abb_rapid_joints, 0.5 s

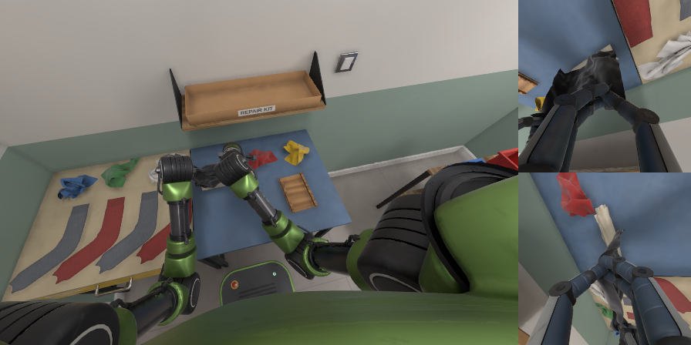R joints -35 7 121 -36 -76 -140, 539 -12 1047, 37 4 -93, -91 20 -36, 0, tips 0 -7 145, 12 2 146, -12 4 147. L joints -14 4 128 -33 -91 -117, 541 158 1047, 37 -16 -91, 58 81 9, 0, tips 0 6 145, 12 -3 146, -12 -4 147. Torso joints 678. Base. Camera 100 -15 1669, 51 -12 -85, -23 -97 0
T_ROB_R: MoveAbsJ [-34.5,6.5,120.8,-36.0,-76.2,-140.4], vmax, fine, tool0;
T_ROB_R: g_MoveTo 0.0;
T_ROB_R: Set_thumb [0.0,-6.6,144.6];
T_ROB_R: Set_index [11.5,1.6,146.0];
T_ROB_R: Set_middle [-11.5,3.8,146.8];
T_ROB_L: MoveAbsJ [-14.1,3.7,127.6,-32.9,-90.5,-116.9], vmax, fine, tool0;
T_ROB_L: g_MoveTo 0.0;
T_ROB_L: Set_thumb [0.0,5.9,144.9];
T_ROB_L: Set_index [11.5,-3.2,146.2];
T_ROB_L: Set_middle [-11.5,-4.3,146.9];
Set_torso [677.7];
Set_base [0.0,0.0,0.0];

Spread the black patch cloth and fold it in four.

T_ROB_R: MoveAbsJ [-34.5,6.6,120.8,-36.0,-76.2,-140.4], vmax, fine, tool0;
T_ROB_R: Set_thumb [0.0,20.5,127.8];
T_ROB_R: Set_index [11.5,-19.4,133.8];
T_ROB_R: Set_middle [-11.5,-19.1,133.6];
T_ROB_L: MoveAbsJ [-14.1,3.8,127.5,-33.3,-90.8,-116.6], vmax, fine, tool0;
T_ROB_L: Set_thumb [0.0,-21.2,128.1];
T_ROB_L: Set_index [11.5,17.1,134.5];
T_ROB_L: Set_middle [-11.5,18.8,133.5];
Set_base [-0.1,0.1,0.0];
